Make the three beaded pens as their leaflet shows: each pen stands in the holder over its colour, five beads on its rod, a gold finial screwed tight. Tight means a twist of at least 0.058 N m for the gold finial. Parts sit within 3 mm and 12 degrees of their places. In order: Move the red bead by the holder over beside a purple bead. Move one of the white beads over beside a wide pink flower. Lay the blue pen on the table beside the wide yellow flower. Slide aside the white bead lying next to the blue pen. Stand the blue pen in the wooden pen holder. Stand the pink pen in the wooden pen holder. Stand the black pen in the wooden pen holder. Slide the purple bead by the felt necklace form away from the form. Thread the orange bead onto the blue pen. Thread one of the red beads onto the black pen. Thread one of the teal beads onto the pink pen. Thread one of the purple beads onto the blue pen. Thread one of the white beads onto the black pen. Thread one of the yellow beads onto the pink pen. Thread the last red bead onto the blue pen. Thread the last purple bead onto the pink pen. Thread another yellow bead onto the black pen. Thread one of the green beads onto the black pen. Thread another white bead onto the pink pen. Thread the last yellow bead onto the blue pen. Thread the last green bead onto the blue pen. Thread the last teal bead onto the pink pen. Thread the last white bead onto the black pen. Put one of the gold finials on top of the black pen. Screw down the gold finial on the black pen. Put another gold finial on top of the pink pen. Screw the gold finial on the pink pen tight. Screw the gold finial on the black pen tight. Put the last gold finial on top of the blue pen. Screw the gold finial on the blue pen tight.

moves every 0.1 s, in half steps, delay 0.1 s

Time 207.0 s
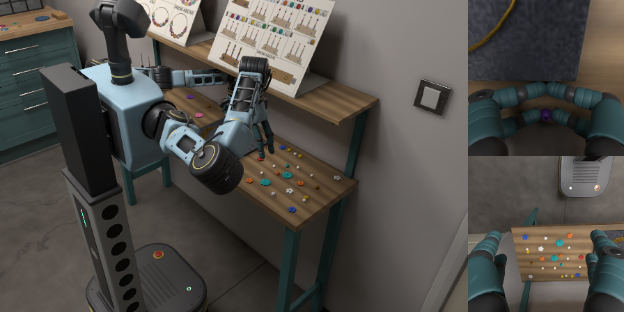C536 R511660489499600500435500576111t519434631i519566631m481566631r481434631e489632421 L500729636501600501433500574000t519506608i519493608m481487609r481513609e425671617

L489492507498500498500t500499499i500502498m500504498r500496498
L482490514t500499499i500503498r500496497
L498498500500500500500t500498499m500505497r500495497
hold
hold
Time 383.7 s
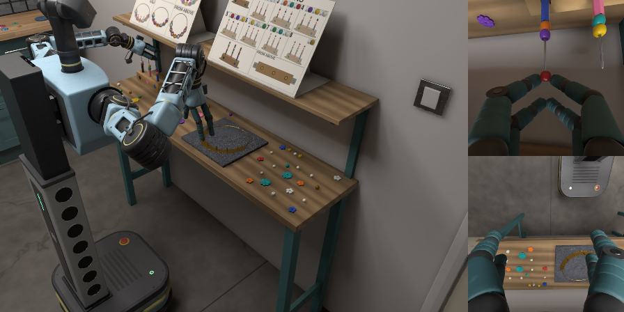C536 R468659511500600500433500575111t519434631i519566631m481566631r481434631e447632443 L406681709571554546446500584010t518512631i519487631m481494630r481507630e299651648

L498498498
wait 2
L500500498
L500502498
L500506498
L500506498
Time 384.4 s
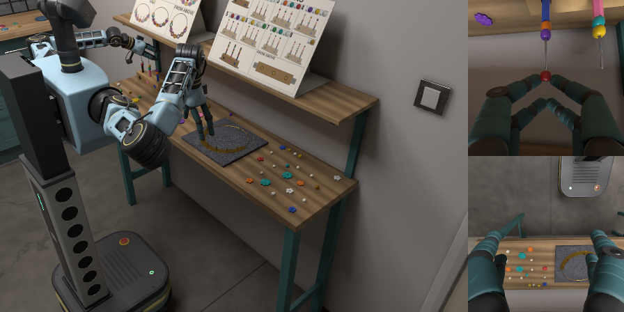C536 R468659511500600500433500575111t519434631i519566631m481566631r481434631e447632443 L406681709570554547444500583010t518512631i519487631m481494630r481507630e299651648

L500504498
hold
hold
hold
L498516498498502502500
L498532498
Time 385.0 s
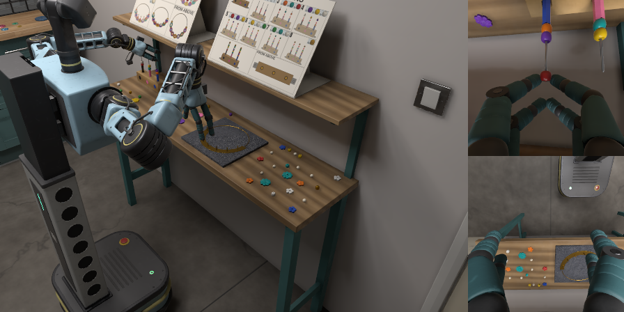C536 R468659511500600500433500575111t519434631i519566631m481566631r481434631e447632443 L406682709570554547444500583010t518512631i519487631m481494630r481507630e300651648

L498544500
L498544500500500500500
L496538498
L496530498
L498518498
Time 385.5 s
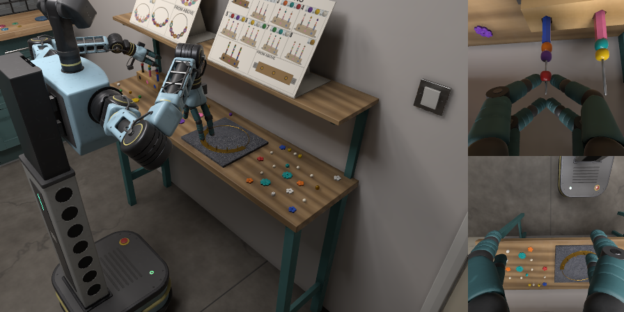C536 R468659511500600500433500575111t519434631i519566631m481566631r481434631e447632443 L406690709570555546445501583010t518512631i519487631m481494630r481507630e300653648

Li500504498m500501499r500499499
Lt500499500i500501500m500501500r500499500
Lt500501500i500499500m500499500r500501500
L498498498t500504500i500497500m500497500r500503500
Lt500505500i500495500m500495500r500505500
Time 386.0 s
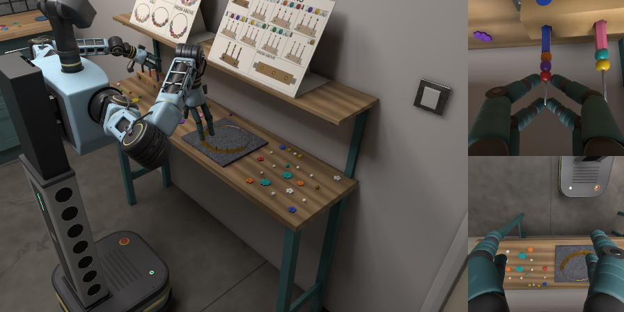C536 R468659511500600500433500575111t519434631i519566631m481566631r481434631e447632443 L406692709570555546444501583013t518514631i519485632m481492630r481509630e300653648

Lt500507500i500493500m500490501r500510501
Lt500504500i500496500m500490501
Lr500507501
L496498498
L481496488m500498500
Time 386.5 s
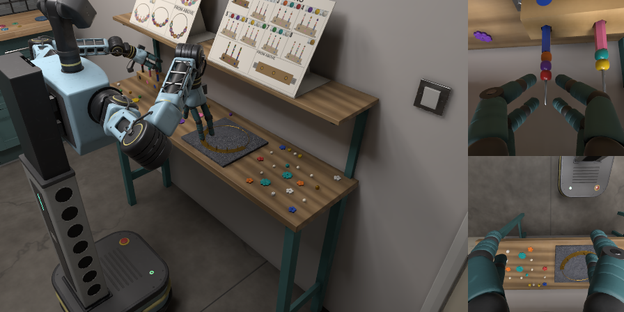C536 R468659511500600500433500575111t519434631i519566631m481566631r481434631e447632443 L406692709570555546444501583024t518520631i519480631m481482631r481518631e300653648

L464496476
L453502465
L454512461500502500500t500502500i500498499m500497500r500503500
L458534461
L465554464500504500500t500502500i500498500
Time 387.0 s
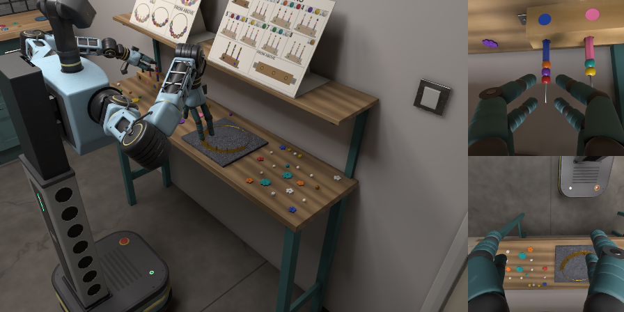C536 R468659511500600500433500575111t519434631i519566631m481566631r481434631e447632443 L399693704570555546444500583025t518520631i519479631m481480631r481520631e295645645

L471578465500506500500
L477588468500508500500
L485568474
hold
hold
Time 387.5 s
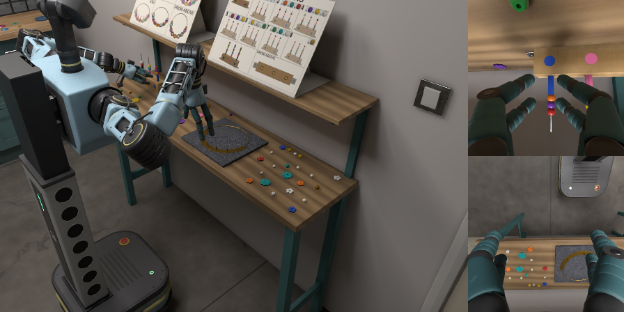C536 R468659511500600500433500575111t519434631i519566631m481566631r481434631e447632443 L394707698572554544448500585028t518522631i519478631m481478631r481522631e293643643

hold
hold
L498500498
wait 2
B500498500
B500492500
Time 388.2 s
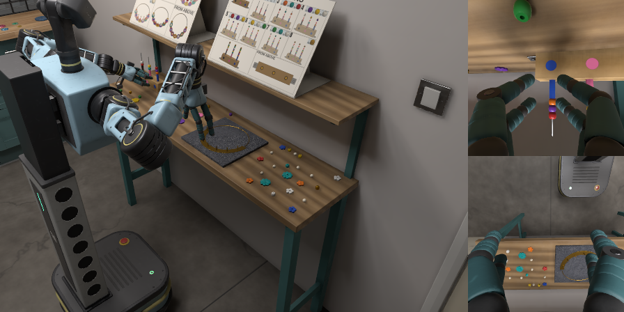C536 R468659511500600500433500575111t519434631i519566631m481566631r481434631e448632443 L394708697572555544448500585028t518522631i519478631m481478631r481522631e293644643

B500483500
B500473500
B500464499
B500457499
B500450500
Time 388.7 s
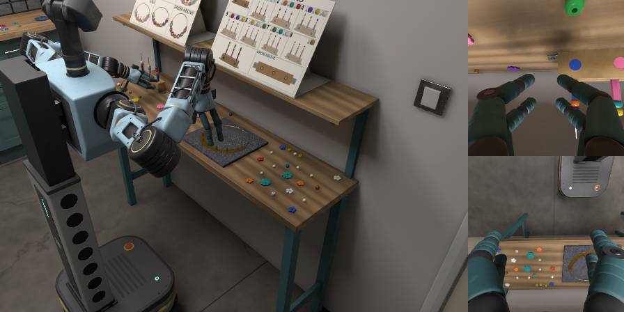C536 R478659499500600500434500575111t519434631i519566631m481566631r481434631e457632431 L404708686572555543448500585028t518522631i519478631m481478631r481522631e303644632

B500444500
B500439499
B500435499
B500432500
B500431500
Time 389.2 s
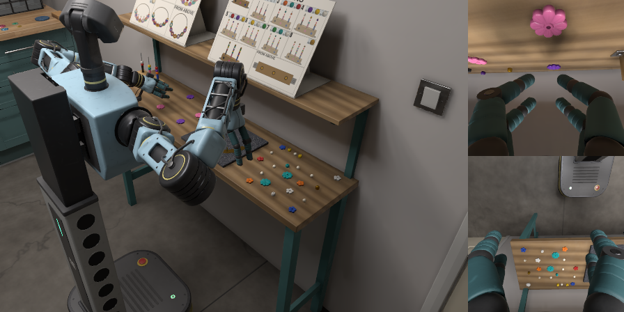C536 R500659475500600500434500575111t519434631i519566631m481566631r481434631e480632407 L427708661572555543448500585028t518522631i519478631m481478631r481522631e326644607

B500431499
B500432499
B500434499
B500438500
B500443500
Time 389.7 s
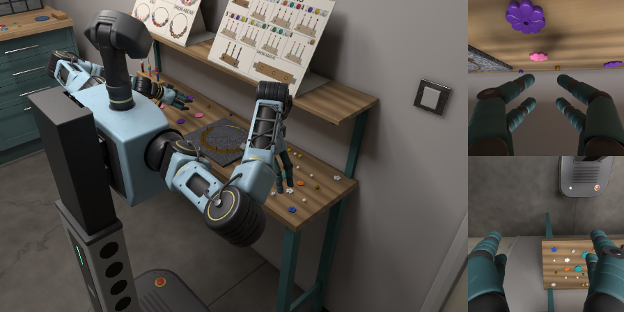C536 R524660447499600500434499575111t519434631i519566631m481566631r481434631e503632380 L451708634572555543448500586028t518522631i519478631m481478631r481522631e350644580

B500449500
L496500502498500500500 B500456499
B500464499
B500472500
B500481500
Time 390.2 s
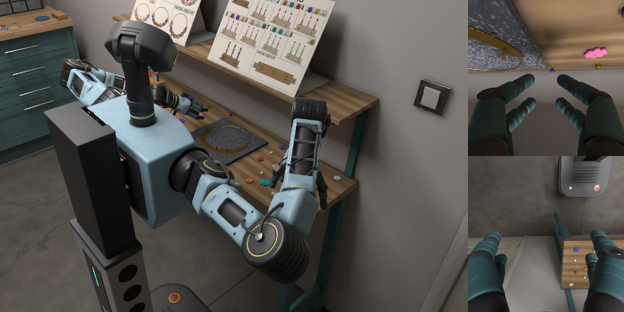C536 R538660431499600500434499575111t519434631i519566631m481566631r481434631e516632365 L465708618572555543448500586028t518522631i519478631m481478631r481522631e363644566

B500490500
hold
hold
hold
hold
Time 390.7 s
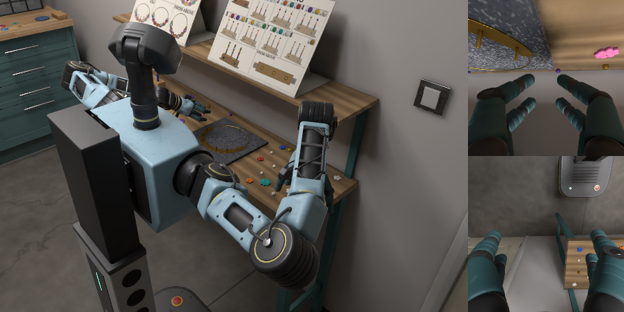C536 R540659429500600500434500575111t519434631i519566631m481566631r481434631e520632361 L467708616572555543448501586028t518522631i519478631m481478631r481522631e366644562

hold
L529498529502498500500
L558498562
L581500589502498500500
L591500598
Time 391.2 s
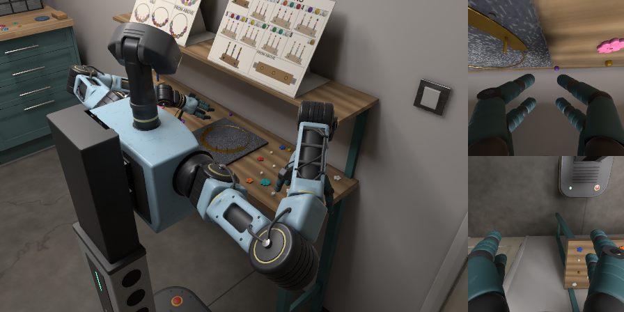C536 R540659429500600500434500575111t519434631i519566631m481566631r481434631e520632361 L475708624571555544448500585028t518522631i519478631m481478631r481522631e372653566

L594498598
L591496592500498498500e611572532
L566496563
hold
L511496511502498500500
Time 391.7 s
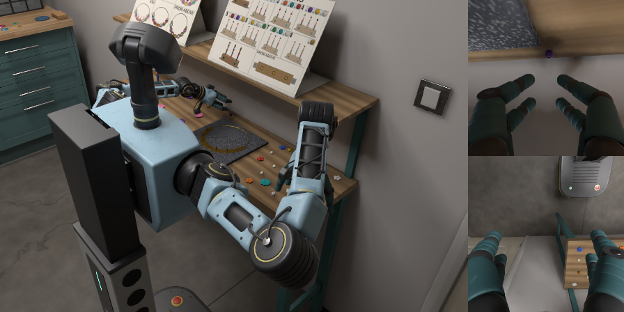C536 R541659429500600500434500575111t519434631i519566631m481566631r481434631e519632361 L490708639572555544447501585028t518522631i519478631m481478631r481522631e388666571

hold
hold
L500500500
L506510503
L515526510
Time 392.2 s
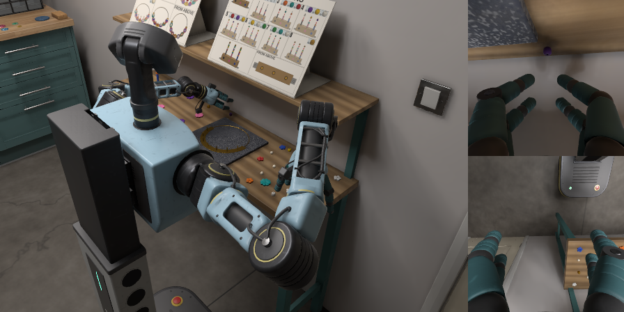C536 R541659429500600500434500575111t519434631i519566631m481566631r481434631e519632361 L491708640571554545447500585028t518522631i519478631m481478631r481522631e390667571

L522538516
L526546521
L524544519
L519538514
L511530509
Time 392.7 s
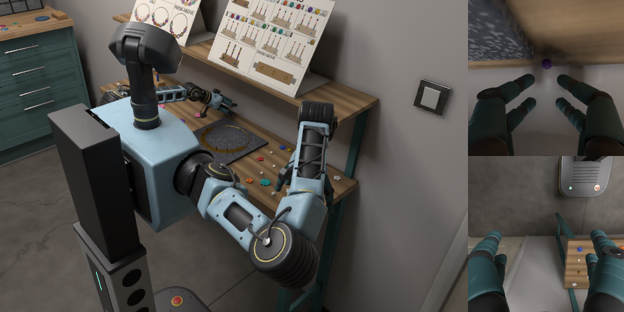C536 R541659429500600500434500575111t519434631i519566631m481566631r481434631e519632361 L496716644571555544447500585028t518522631i519478631m481478631r481522631e397671572

L506526505
L504520502
hold
hold
hold
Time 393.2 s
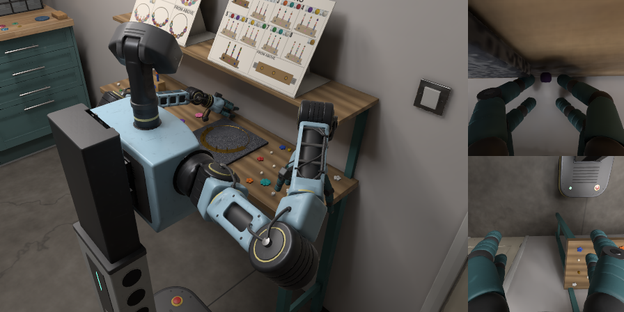C536 R541659429500600500434500575111t519434631i519566631m481566631r481434631e519632361 L497720645571554544447500585028t518522631i519478631m481478631r481522631e401674571

Lt500495500i500505500m500505500r500495500
Lm500510500
Lt500495500i500505500m500506500r500495500
Lt500495500i500506500m500504500r500495500
Lt500495500i500506499m500503500r500495500
Li500506499
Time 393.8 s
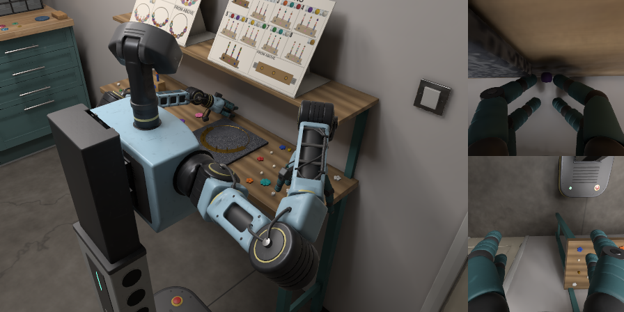C536 R541659429500600500434500575111t519434631i519566631m481566631r481434631e519632361 L497720645571554545447500585019t518516631i519481632m481485631r481517631e402674571

Lt500498499m500503499r500497499
Lt500494498i500510497m500508497r500491497
Lt500491496i500515494m500513494r500487494
hold
Lt500493497m500507497r500493497
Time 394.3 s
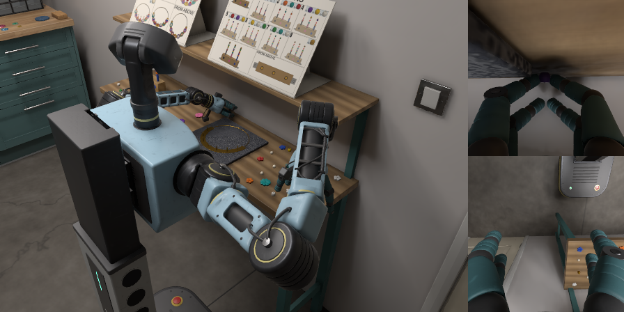C536 R541659429500600500434500575111t519434631i519566631m481566631r481434631e519632361 L497721645571554545447500585009t518511630i519486631m481494628r481506628e402674571

L498498500i500513495m500505498r500495498
Lt500494498i500512496
hold
Lt500496499i500508497m500502500r500499500
Lt500498499i500505498m500498501r500502501
hold
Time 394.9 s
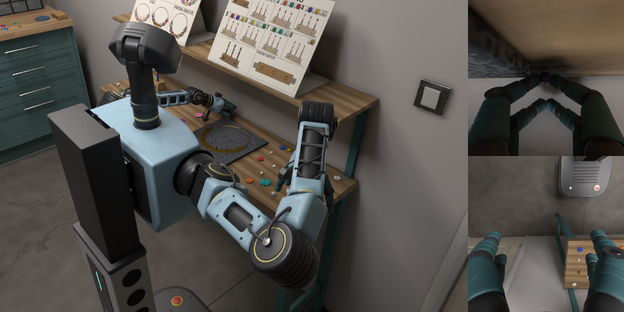C536 R541659429500600500434500575111t519434631i519566631m481566631r481434631e519632361 L497720645571554545447500585010t518512631i519486631m481493629r481507629e402674571

hold
L496488498t500497499
L494476495
L484460498500498500500
L472446501500496500500
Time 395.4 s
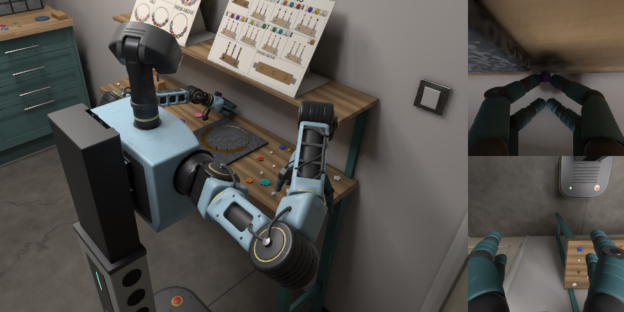C536 R541659429500600500434500575111t519434631i519566631m481566631r481434631e519632361 L496718645571554545447500585010t518512631i519486631m481492629r481508629e400673572

L453434507500490500500
L436426514500486500500
L422422518500484500500
L415418521500482500500
L411416523500480500500t500496499m500501500r500499500
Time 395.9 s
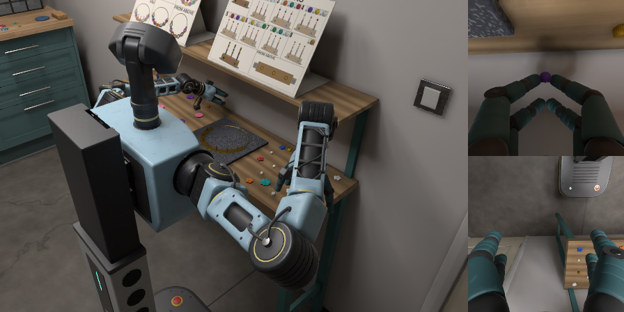C536 R540659429500600500434500575111t519434631i519566631m481566631r481434631e519632361 L485705647567555550440500580010t518512631i519486631m481492629r481508629e391667572

L411416523500480500500i500506498m500502499r500498499
L409416523500480500500t500495498i500507498m500503499r500497499
L409416523500480500500i500508498m500503499
L409416525500480500500t500495498
L413420523500482500500i500508497
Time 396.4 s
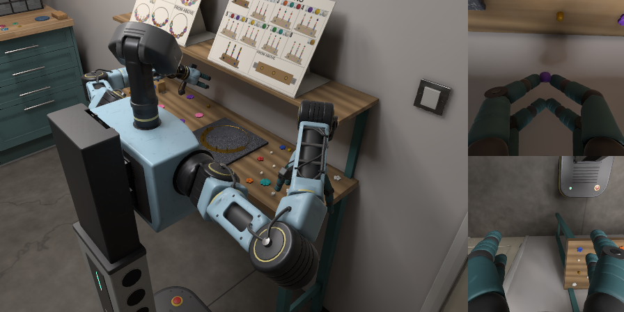C536 R540659429500600500434500575111t519434631i519566631m481566631r481434631e519632361 L465686653558555560428500569010t518512630i519486631m481493629r481507629e376654569

L438442516500486500500
L465468506t500496499i500507498m500501500r500499500
Lt500497499i500504498m500499500r500501500
hold
Lm500499500
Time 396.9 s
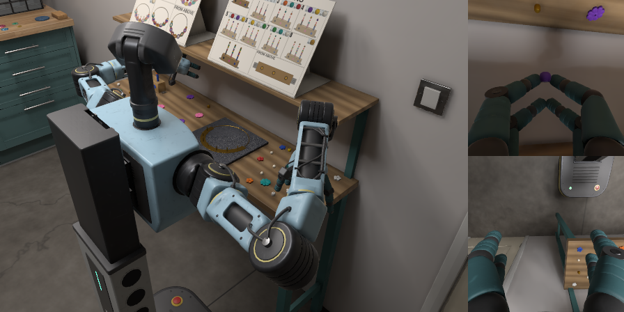C536 R541659429500600500434500575111t519434631i519566631m481566631r481434631e519632361 L457679656554555564424500565010t518512631i519486631m481493629r481508629e373650567

hold
B500502500
B500509500
B500519500
L496502504 B500530501
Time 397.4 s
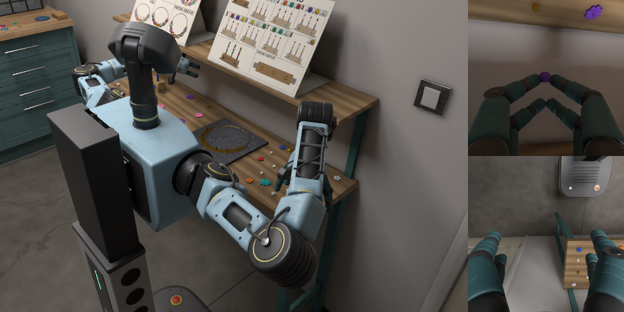C536 R540660430499600500434499575111t519434631i519566631m481566631r481434631e518632362 L456678657554555564424499565010t518512631i519486631m481492629r481508629e372649568

B500539501
B500547501
B500553501
B500558501
B500562501
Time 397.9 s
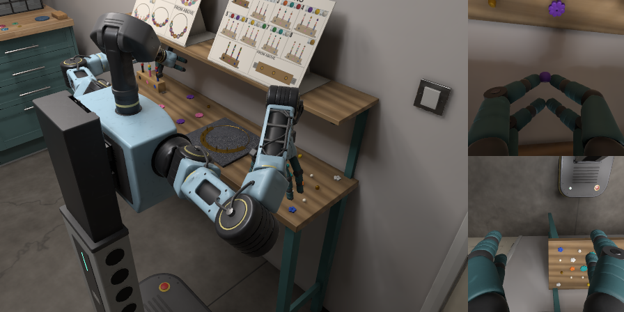C536 R523659449499600500434500575111t519434631i519566631m481566631r481434631e504632379 L439679675554555564424500565010t518512631i519486631m481492629r481508629e357650584

B500564501
B500564501
B500563501
B500560501
B500555501
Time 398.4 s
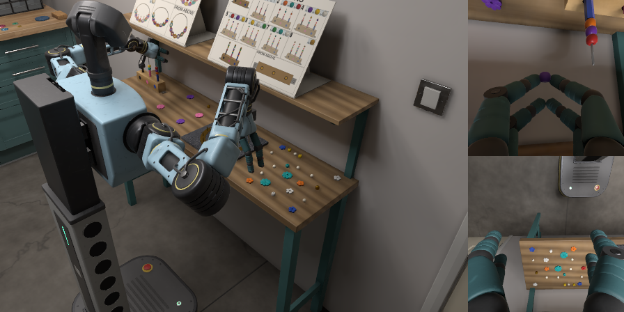C536 R500659475500600500433500575111t519434631i519566631m481566631r481434631e482632404 L415679701554555564423500564010t518512631i519486631m481492629r481508629e334649609

B500549501
B500541501
B500533501
B499523501
B499513500
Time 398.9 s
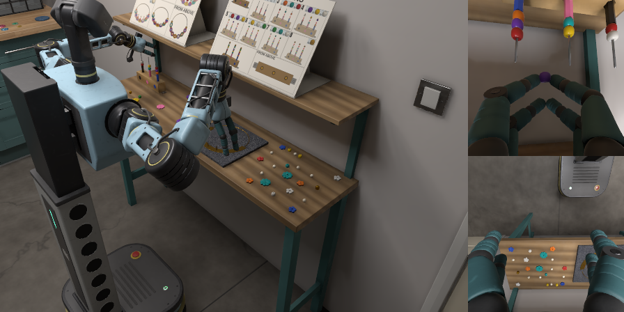C536 R484659493500600500433500574111t519434631i519566631m481566631r481434631e464632424 L399679719554555564423500564010t518512631i519486631m481492629r481508629e315649628

hold
hold
hold
hold
hold
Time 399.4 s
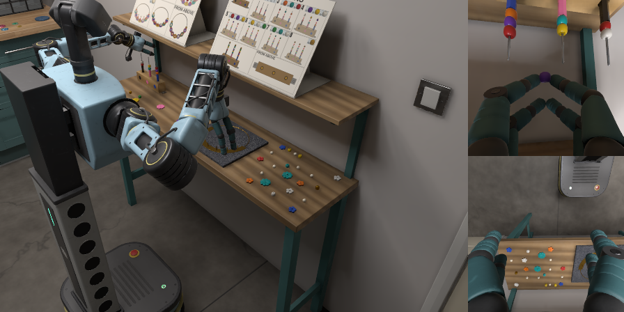C536 R484659493500600500433500574111t519434631i519566631m481566631r481434631e464632425 L399679719553555564423500564010t518512631i519486631m481492629r481508629e315650629

hold
hold
hold
L494502501500516500500
L487504509498532500500
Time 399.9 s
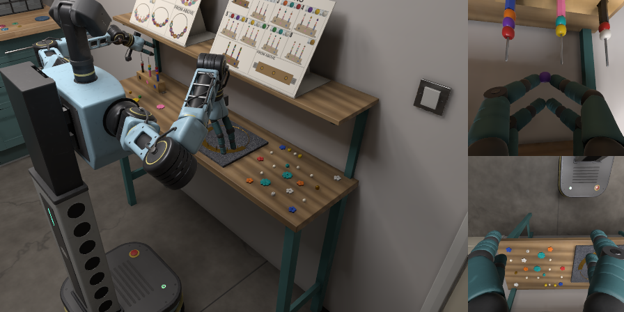C536 R484659493500600500433500574111t519434631i519566631m481566631r481434631e464632425 L398679719554555564423500564010t518512631i519486631m481492629r481508629e315649629

L482504514500544498500
L482502516500548498500
L482502514502548498500
L485502513502548498500
L489502507502534498500
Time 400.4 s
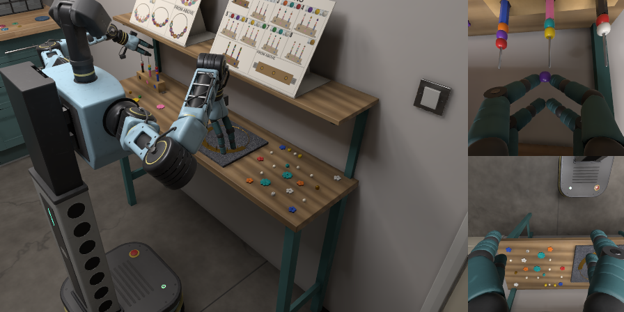C536 R484659493500600500433500574111t519434631i519566631m481566631r481434631e464632425 L395680722570555545446500584010t518512631i519486631m481492629r481508629e317652630

L496500502
hold
L500498496500502500500
hold
L500498498
hold
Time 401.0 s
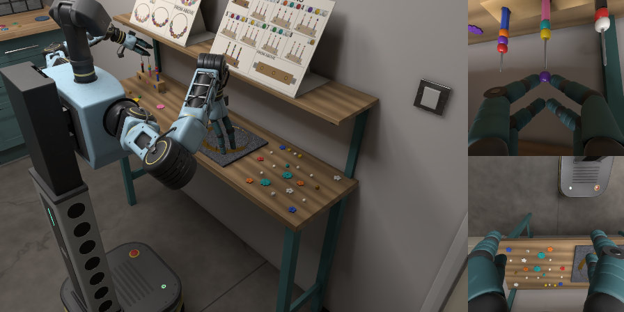C536 R484659493500600500433500574111t519434631i519566631m481566631r481434631e464632425 L395681722576554537456500590010t518512631i519486631m481492629r481508629e321655632

hold
L498502498
L498504498
L498506498
L498506498
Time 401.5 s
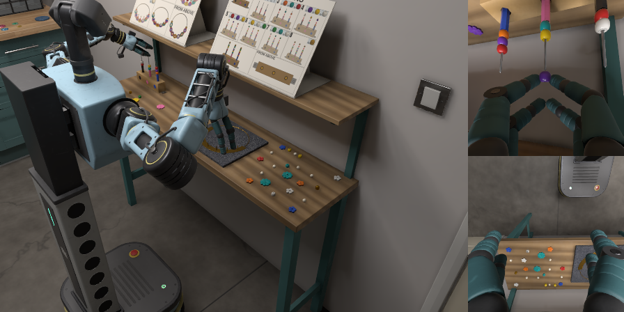C536 R484659493500600500433500574111t519434631i519566631m481566631r481434631e464632425 L395681722576554537456501590010t518512631i519486631m481492629r481508629e322655632

L498504498
L498502498
hold
hold
L500492500
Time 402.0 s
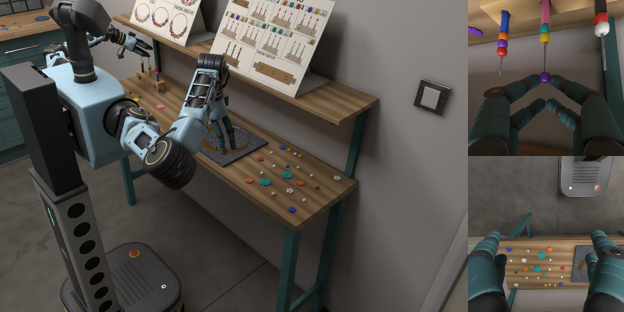C536 R484659493500600500433500574111t519434631i519566631m481566631r481434631e464632425 L394682722576554537456500590010t518512631i519486631m481492629r481508629e321655632

L498484502500502502500i499506499m500501500r500499500
L495480508t500496499m500502500r500498500
L490480515t500497499i499505499m500500501r500500501
L485484527
L482490536i499505498
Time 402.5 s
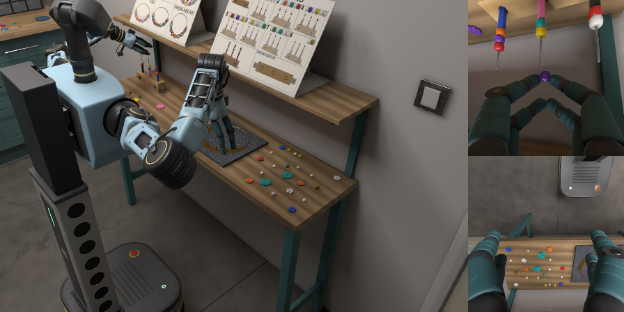C536 R484659493500600500433500574111t519434631i519566631m481566631r481434631e464632425 L393679724575555536457500590010t518512631i519486631m481492630r481508630e323655633

L477496544i499505498
L477498544
L485500531
Li499506498m500502499r500499499
L498498504502498500500t500495499i499508498m500503499r500497499
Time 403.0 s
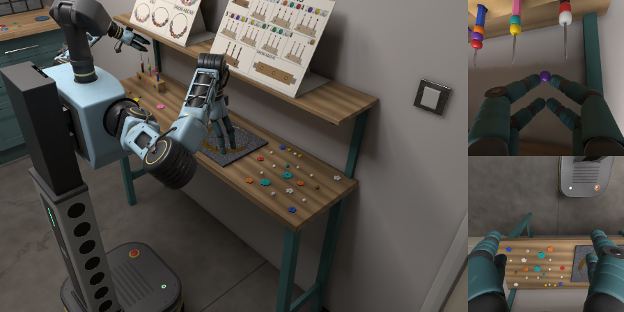C536 R484659493500600500433500574111t519434631i519566631m481566631r481434631e464632425 L390679732576555535457501591010t518512631i519486631m481492630r481508630e334656637

Lt500497499i499505498m500501499r500499499
Li499505499
Li499505498
L508502479i499505498
L524506442500498498500
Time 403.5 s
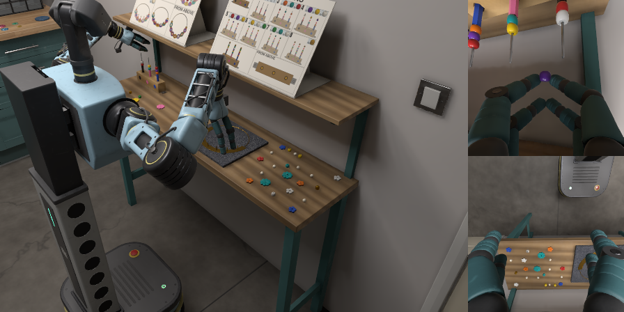C536 R484659493500600500433500574111t519434631i519566631m481566631r481434631e464632425 L390679733575555536457500590010t518512631i519486631m481493629r481508629e335655637

L534510423
L529508433
hold
Lt500496499i499507498m500502500r500499500
L502500496498502500500i499505498m500501500
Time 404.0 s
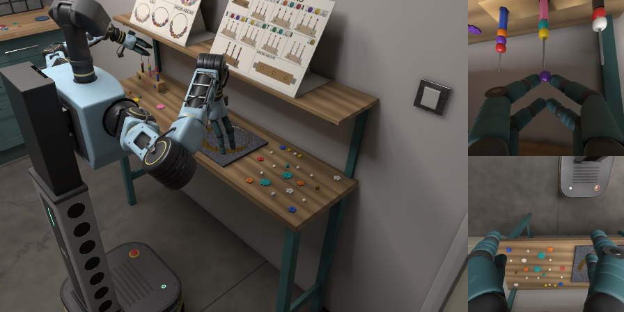C536 R484659493500600500433500574111t519434631i519566631m481566631r481434631e464632425 L394680722575554537456500590010t518512631i519486631m481493629r481508629e321655632

Li499505498
Li499505498
L498496496i499506498
hold
L498500496
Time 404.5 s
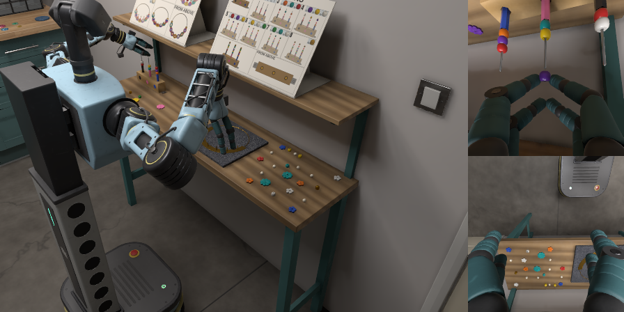C536 R484659493500600500433500574111t519434631i519566631m481566631r481434631e464632425 L394680722575555537456501590010t518511631i519486631m481493629r481508629e322655632

L498502496
L496504498
L496506498
hold
hold
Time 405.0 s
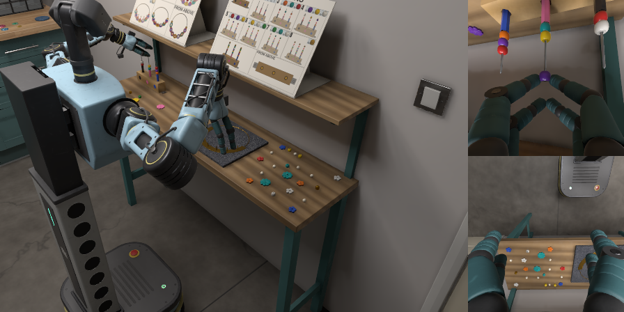C536 R484659493500600500433500574111t519434631i519566631m481566631r481434631e464632425 L394681722575555536456501590010t518511631i519486631m481493629r481508629e321655632

hold
L500492498500502500500
L500484502
L497480508
L490480517502500500500t501497499i499506498
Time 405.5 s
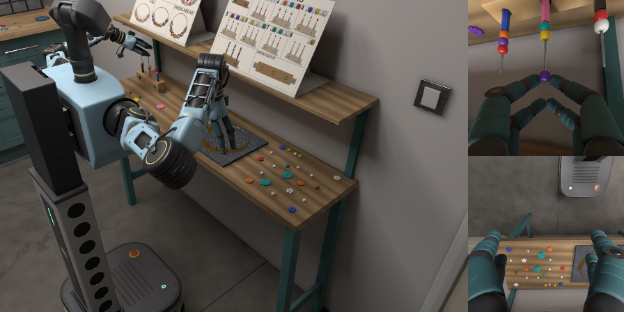C536 R484659493500600500433500574111t519434631i519566631m481566631r481434631e464632425 L394680723576555536457501590010t518511631i519486631m481493629r481508629e322656633

L485486527i499506498
L480490536i499506498
L478496542t500497499i499506498
L478498542
L485500531
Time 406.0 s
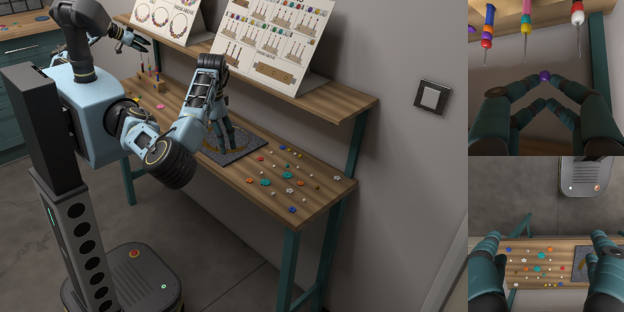C536 R484659493500600500433500574111t519434631i519566631m481566631r481434631e464632425 L390678730576554536457500590010t519511631i519486631m481493629r481508629e331656636

L492498515
Li499506498
Li499506499
Li499506499
Li499506498
